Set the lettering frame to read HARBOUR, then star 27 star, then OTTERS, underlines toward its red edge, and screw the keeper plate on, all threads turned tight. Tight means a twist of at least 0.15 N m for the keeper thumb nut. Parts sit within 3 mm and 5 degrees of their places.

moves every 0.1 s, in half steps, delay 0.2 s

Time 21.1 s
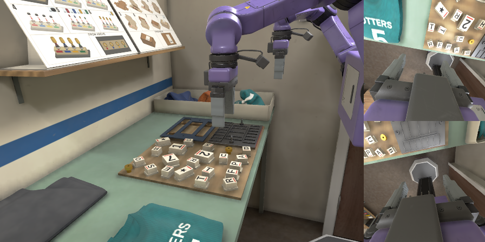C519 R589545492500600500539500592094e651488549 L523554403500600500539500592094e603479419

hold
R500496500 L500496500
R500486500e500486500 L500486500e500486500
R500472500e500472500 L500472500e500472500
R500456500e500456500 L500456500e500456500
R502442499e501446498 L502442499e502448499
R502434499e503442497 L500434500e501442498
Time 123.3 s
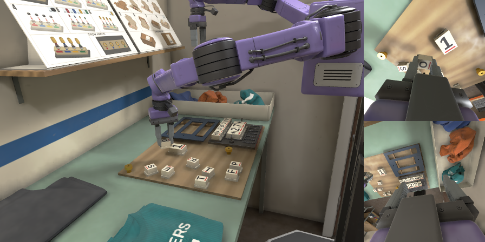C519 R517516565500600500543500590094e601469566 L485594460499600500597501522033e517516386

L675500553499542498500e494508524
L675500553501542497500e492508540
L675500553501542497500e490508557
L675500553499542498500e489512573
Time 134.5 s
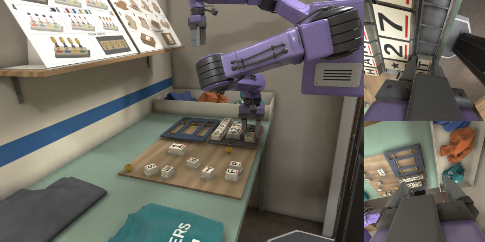C519 R517516565500600500543500590094e601469566 L564604491500600499592500461042e520527423

L488458485500512500500e488476479
L474472467500526500500e486488454
L456482442500546500500e485494422
L433490414500568500500e485490388
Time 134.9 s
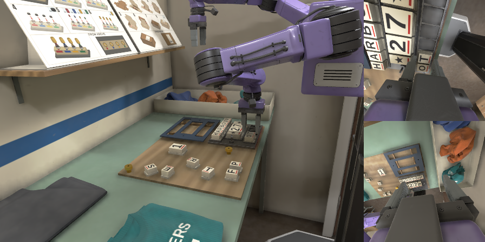C519 R517516565500600500543500590094e601469566 L562598489500600500590500456042e518523420

L415494391500588500500e491488355
L402498375500600500500e504484333
L397500366500608500500e520480325
L395500362498610501500e537478323
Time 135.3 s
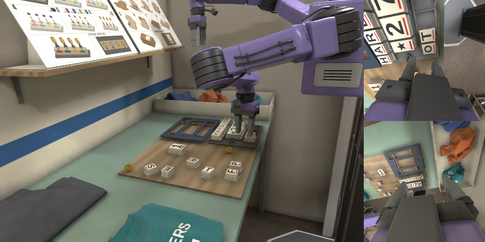C519 R517516565500600500543500590094e601469566 L550597474500600500564500423042e516521399

L395500361498612501500e553476332
L395500361498612501500e565472342
L392500359498612501500e575470360
L399502367500606500500e576470381
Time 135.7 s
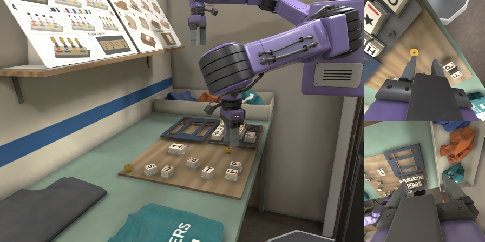C519 R517516565500600500543500590094e601469566 L533597452500600500509500400042e523518372

L409508381500596500500e569476407
L426514402501578502500e556482433
L445522429499558503500e536492460
L466520455499538503500e520496479
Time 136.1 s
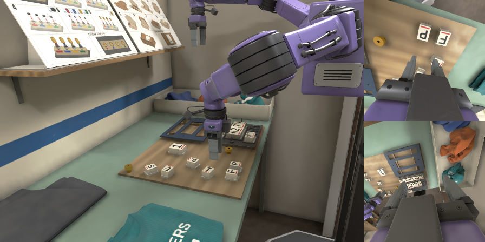C519 R517516565500600500543500590094e601469566 L519598433501600500457501410042e534514355

L482514477e510504492
Le505504496
hold
hold
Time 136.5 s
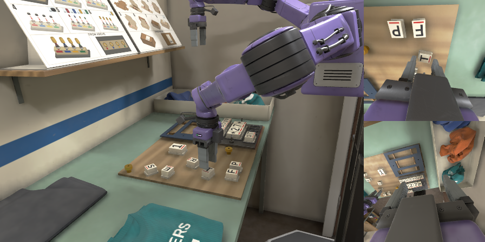C519 R517516565500600500543500590094e601469566 L514600427500600500443500418042e537514353

hold
L500520500
L500536500
L500544500
L500536500
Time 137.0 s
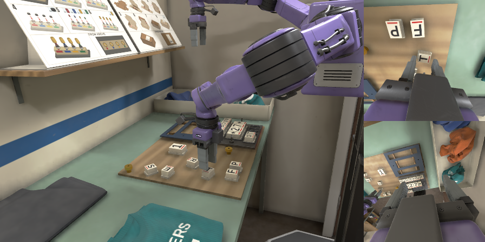C519 R517516565500600500543500590094e601469566 L514601427500600500443500418042e536514353

L500524500500500500500
hold
hold
hold
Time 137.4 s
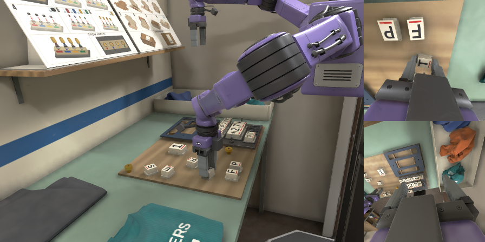C519 R517516565500600500543500590094e601469566 L514607427500600500443500418042e535516354

hold
L500500500500500500482
hold
hold
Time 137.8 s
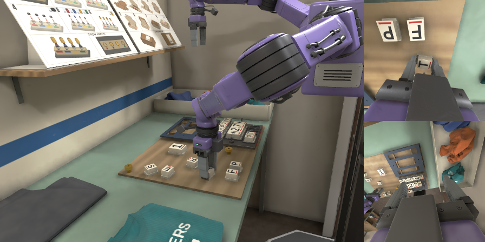C519 R517516565500600500543500590094e601469566 L514607427500600500443500418033e535516355

hold
L500488500
L500470500
L500452500
L500440500
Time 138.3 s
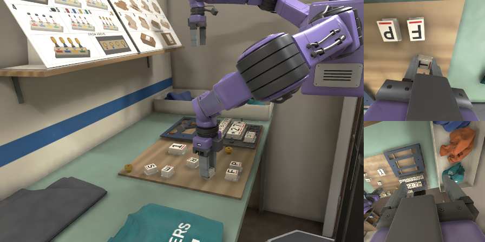C519 R517516565500600500543500590094e601469566 L514606427500600500443500418033e536515354

L504440505500496500500
L511450513500490500500
L525466531499478498500
L541478555499462498500
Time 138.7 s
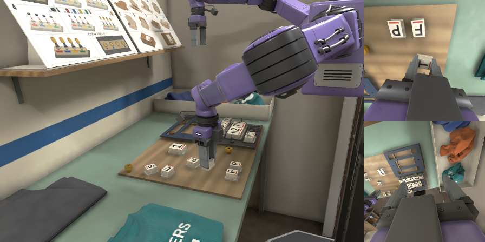C519 R517516565500600500543500590094e601469566 L515597428499600500444500417033e537513352

L559486580500442500500
L576492603500426500500e438520579
L589496620500416500500e430528602
L596498628502410499500
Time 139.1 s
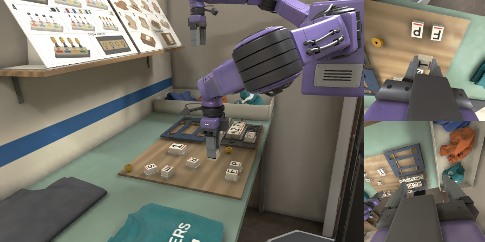C519 R517516565500600500543500590094e601469566 L522594438500600500468500405033e531513359

L598498632502406499500
L600498631502404499500e441520653
L600500631500404500500e452518664
L600500631500404500500e467516671
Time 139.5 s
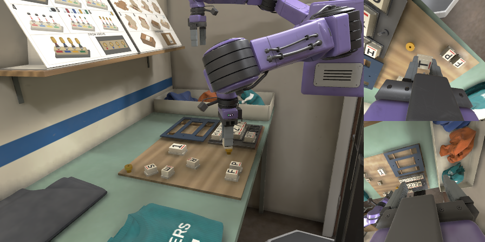C519 R517516565500600500543500590094e601469566 L537594459500600500517500402033e520517380

L600500631502404499500e485514673
L600498631502402499500e500506673
L595500624502408499500e515506661
L586502612502418499500e526506644
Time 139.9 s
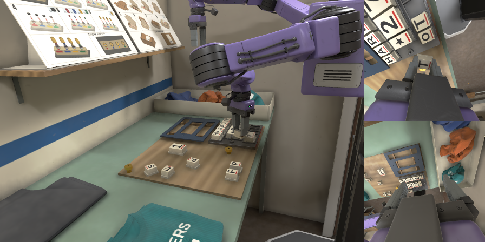C519 R517516565500600500543500590094e601469566 L553594480500600499564500423033e516519407

L568506592502432499500e529506613
L549512567502450499500e526512580
L531512542502468499500
hold
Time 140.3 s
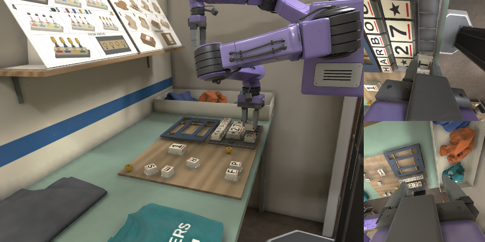C519 R517516566500600500543500590094e601469566 L565595495500600499589500454033e519520428

L505504509
hold
hold
hold
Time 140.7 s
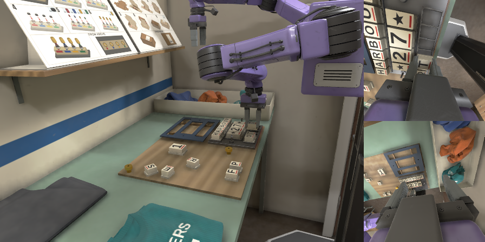C519 R517516565500600500543500590094e601469566 L567596498500600500592500461033e521521431

L500516500500498500500
L500532500
L499542498
L499540498
L502532499
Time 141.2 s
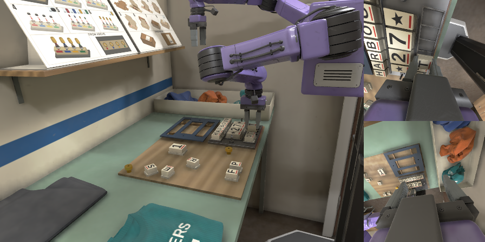C519 R517516565500600500543500590094e601469566 L567600498500600500592500461033e521523431

L500524500e506520500
hold
hold
hold
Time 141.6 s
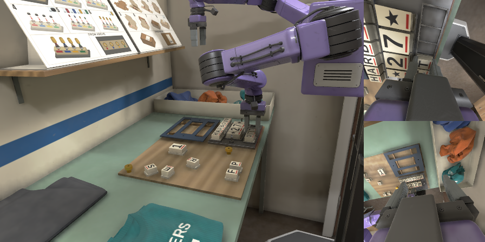C519 R517516565500600500543500590094e601469566 L567604498500600500592500461033e522526431

hold
L500502500500500500510
L500502500500500500509
hold
hold
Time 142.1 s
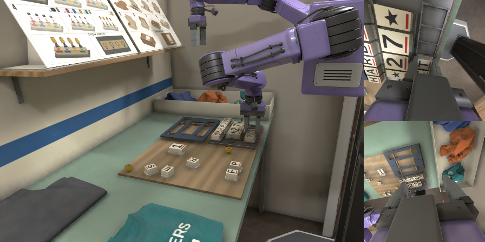C519 R517516565500600500543500590094e601469566 L567605498500600500592500461043e522526431

L502496499
L502476499
L499456498
L488452492500496500500
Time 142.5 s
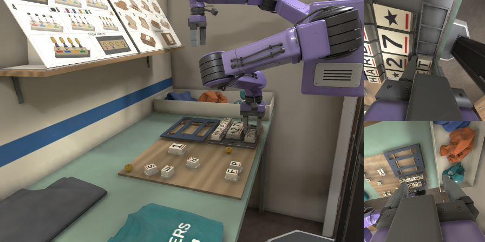C519 R517516565500600500543500590094e601469566 L567604498500600500592500461042e522526431

L478462483500490500500e484476474
L454476464500478500500e478480448
L430486446500466500500e474484422
L402494424500452500500e471480391
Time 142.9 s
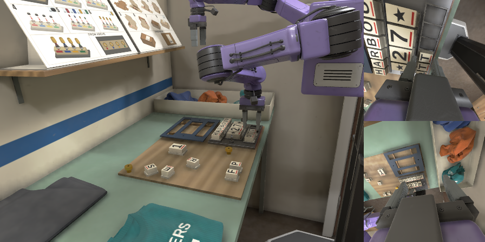C519 R517516565500600500543500590094e601469566 L564597496500600500594500466042e520521427

L383498408498444501500e475482368
L371500398498438501500e483478356
L365500394500434500500e496478356
L364500392500432500500e507480358
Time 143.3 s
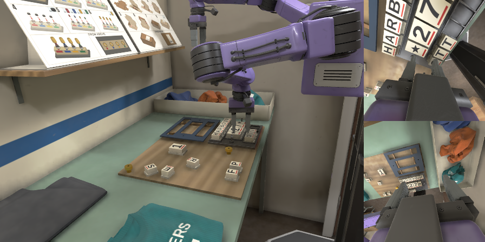C519 R517516565500600500543500590094e601469566 L547597483500600500600500493042e515518409

L364500392500432500500e517480367
L364498392498434501500e524480379
L361498391498434501500e529480392
L361500391498434501500e533484402
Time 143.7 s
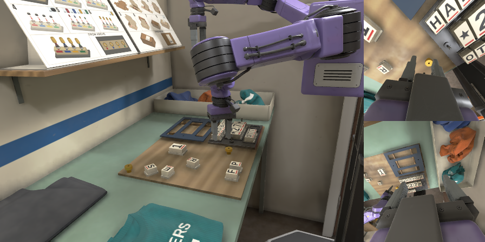C519 R517516565500600500543500590094e601469566 L525597466500600500595500530042e517515387

L361500391500434500500e533488419
L364500392500434500500e533492429
L366500393500434500500
L378506401498440501500
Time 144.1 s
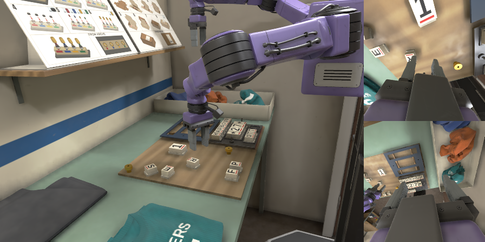C519 R517516565500600500543500590094e601469566 L503597449500600500579500562042e522513372

L392510415498448501500
L417518435498460501500
L442522456501472502500
L468518474501484502500
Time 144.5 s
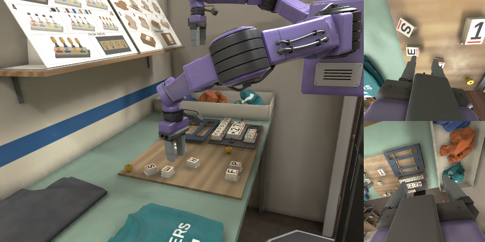C519 R517516565500600500543500590094e601469566 L485598435501600500557500583042e525512368

hold
hold
hold
hold
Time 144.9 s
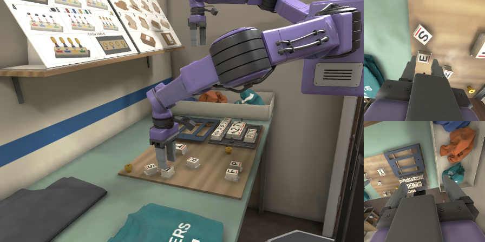C519 R517516565500600500543500590094e601469566 L481600431500600500551500586042e525512367

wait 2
L500518500
L500534500
L500542500
L500536500
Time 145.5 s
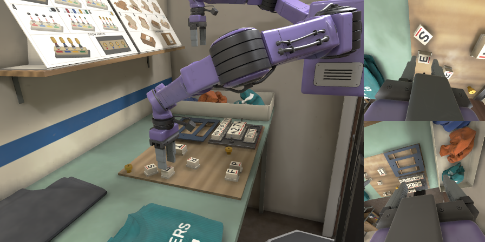C519 R517516565500600500543500590094e601469566 L482602431500600500551500586042e525513368

L500524500e497514508
Le502512499
hold
hold
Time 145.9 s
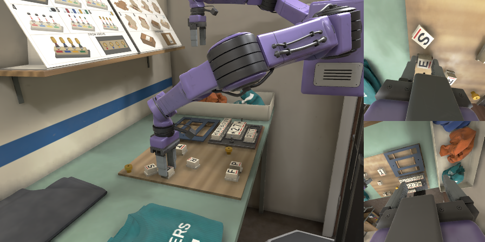C519 R517516565500600500543500590094e601469566 L481607432500600500551500586042e524515369

hold
hold
L500500500500500500482
hold
hold
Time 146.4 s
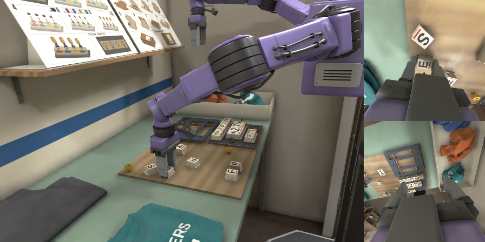C519 R517516565500600500543500590094e601469566 L481607432500600500551500586041e524516369

hold
L500496500
L500480500
L500462500
L502444499
